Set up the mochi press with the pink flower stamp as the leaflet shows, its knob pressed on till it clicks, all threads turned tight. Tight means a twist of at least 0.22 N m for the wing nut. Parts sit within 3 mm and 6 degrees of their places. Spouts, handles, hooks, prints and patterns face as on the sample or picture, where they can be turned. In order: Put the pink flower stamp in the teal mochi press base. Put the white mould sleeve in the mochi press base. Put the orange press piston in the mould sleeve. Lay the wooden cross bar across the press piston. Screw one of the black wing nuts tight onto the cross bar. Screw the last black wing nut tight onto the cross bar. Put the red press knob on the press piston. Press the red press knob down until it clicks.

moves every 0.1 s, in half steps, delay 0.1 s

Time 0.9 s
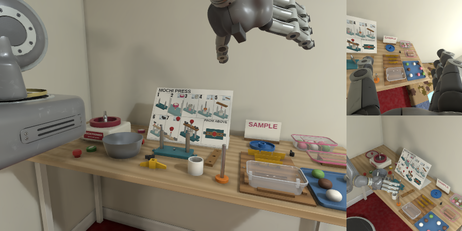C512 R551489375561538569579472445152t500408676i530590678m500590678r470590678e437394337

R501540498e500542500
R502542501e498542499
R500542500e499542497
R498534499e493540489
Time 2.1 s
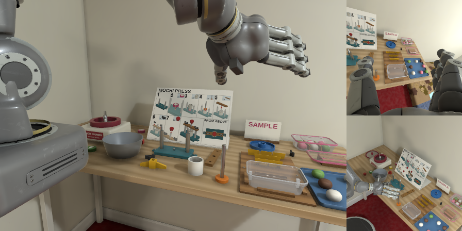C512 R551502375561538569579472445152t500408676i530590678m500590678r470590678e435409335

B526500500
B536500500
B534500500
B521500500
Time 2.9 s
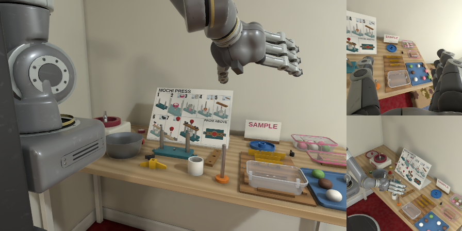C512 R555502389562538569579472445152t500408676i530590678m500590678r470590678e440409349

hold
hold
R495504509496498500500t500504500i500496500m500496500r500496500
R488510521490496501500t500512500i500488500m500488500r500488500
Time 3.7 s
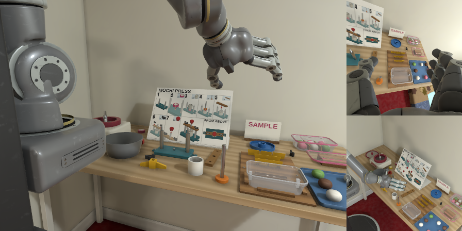C512 R550506399556550566583465456132t500420676i530576678m500576678r470576678e436410342

R454530575461482503500t500506500i500488500m500488500r500488500
R454528575461480503500t500507500i500487500m500487500r500487500
R457526570466480503500t500507499i500488500m500488500r500488500
R458524564470480503500t500508499i500488500m500488500r500488500
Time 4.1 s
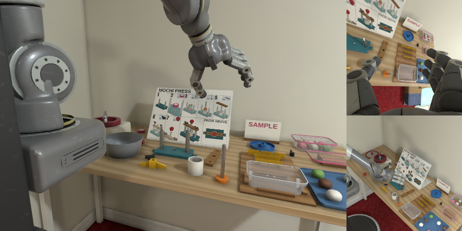C512 R540513415546569556588457479110t500428676i530562678m500562678r470562678e433410342

R455524562470480503500t500509499i500488500m500488500r500488500
R451522564470478503500t500510500i500488500m500488500r500488500
R446522568470476503500t500511500i500488500m500488500r500488500
R440524571470474503500t500511500i500495500m500495500r500495500
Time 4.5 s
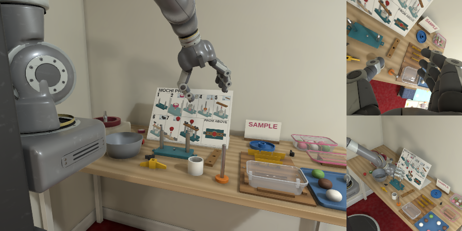C512 R529519429537581546590457504087t500437676i530548678m500548678r470548678e434409350

R435524576473472503500t500511500i500495500m500495500r500495500
R432522576477470500500t500510500i500497500m500497500r500497500
R431522575482468499500t500512500
R431522575487468499500t500506500i500496500m500496500r500496500
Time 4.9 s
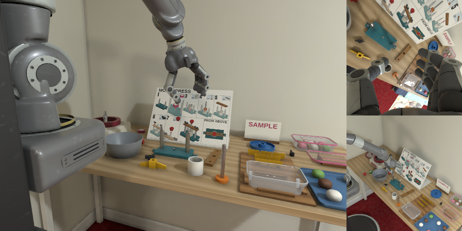C512 R514524446527589536586461532070t500449676i530542678m500542678r470542678e438409359

R431522575488466497500t500501500i500499500m500499500r500499500
R430522577490466497500t500503500i500498500m500498500r500498500
R430520577493466496500t500519497i500491499m500491499r500491499
R429520574495466497500t500504500i500501500m500501500r500501500
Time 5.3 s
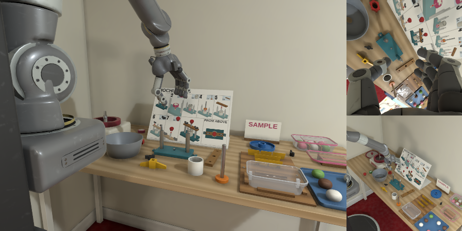C512 R499529463521592533574463556063t500454676i530540678m500540678r470540678e441410368

R429520574496466495500i500502500m500502500r500502500
R432520574496466495500
R432520576496466495500
R434522577499466495500
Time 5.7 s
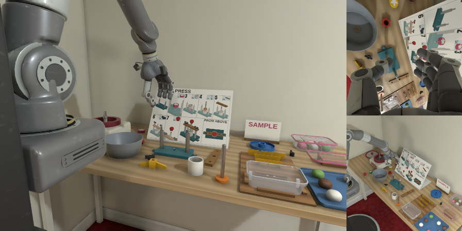C512 R483533479515593534556464575058t500458676i530540678m500540678r470540678e444413378

R436524578497464494500
R438524579494466494500
R440524583494468494500
R443528585493466496500
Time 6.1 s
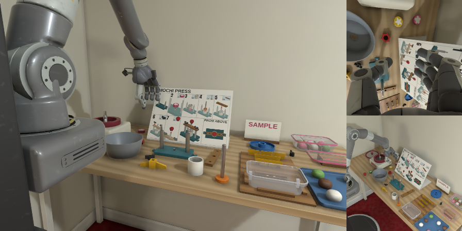C512 R468539497511594533532465588059t500458676i530540678m500540678r470540678e445418392

R450530586490468497500
R458532589486470496500
R467536589482472499500
R477540584481476501500
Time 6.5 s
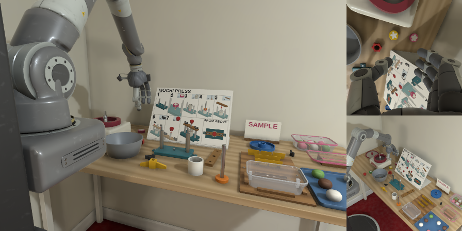C512 R458546517506597525509474596059t500458676i530540678m500540678r470540678e447428410

R486540575480480502500
R491544567480484502500
R494552559483488502500e485600577
R496558551486490501500
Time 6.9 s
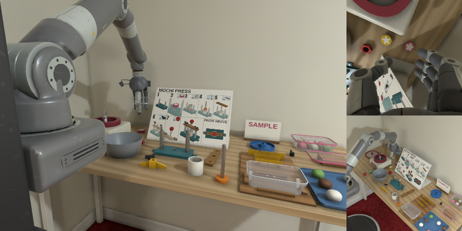C512 R455556532502600509495491599059t500458676i530540678m500540678r470540678e449449431

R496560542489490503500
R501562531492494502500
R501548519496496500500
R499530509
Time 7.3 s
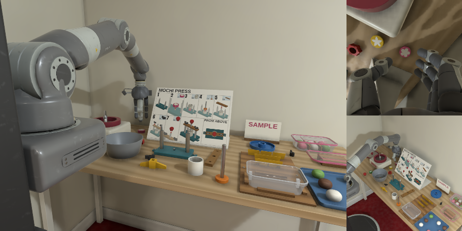C512 R454569540500600500489500599059t500458676i530540678m500540678r470540678e447472444

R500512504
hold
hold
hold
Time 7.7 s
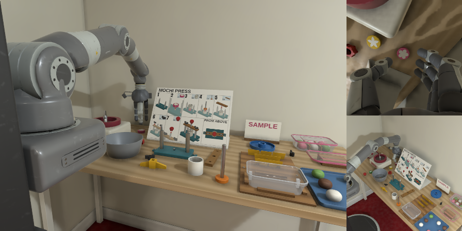C512 R454572541500600500488500599059t500458676i530540678m500540678r470540678e446477446

hold
R501500498
R502504492499496502500
R502512485499492502500
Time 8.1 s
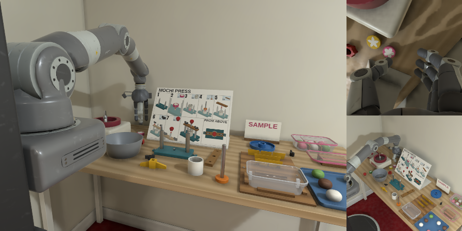C512 R454572540500600500487500599059t500458676i530540678m500540678r470540678e446476446

R503524479500490500500
R501536475500486500500
R501542478500488500500
R503544483500490500500
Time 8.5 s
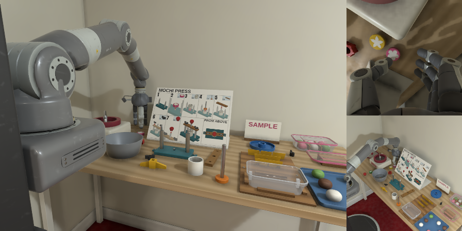C512 R454579536500600500479500598059t500458676i530540678m500540678r470540678e448473444

R502540489
R500530496
R500522500
R500524500
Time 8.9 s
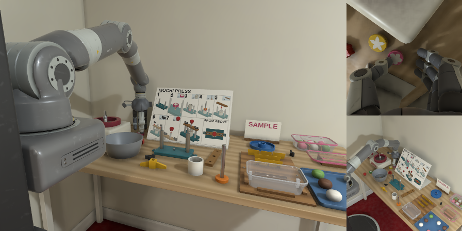C512 R455584534500600500475501597059t500458675i530540678m500540678r470540678e449474445

hold
hold
R500518500t500498502
R500512500
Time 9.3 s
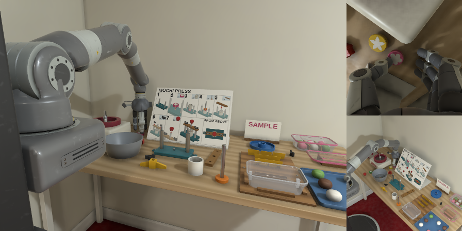C512 R455584534500600498475502597059t500458675i530540678m500540678r470540678e449476445

R501498498
R502482497t500498502
R503460490
R505442484503500502500
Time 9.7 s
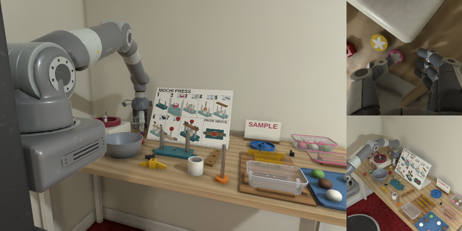C512 R455582533500600499475501597060t500457677i530540678m500540678r470540678e449473444

R505446480t500501499
R506460478502498501500
R503478483
R502492489
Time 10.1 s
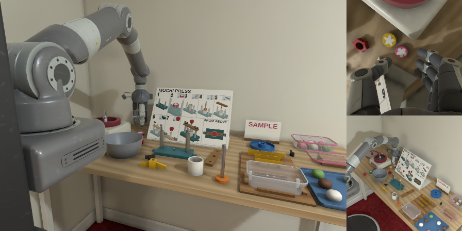C512 R456571529499600501474499597060t500457676i530540678m500540678r470540678e450462439

R500500496
R501500498
hold
hold
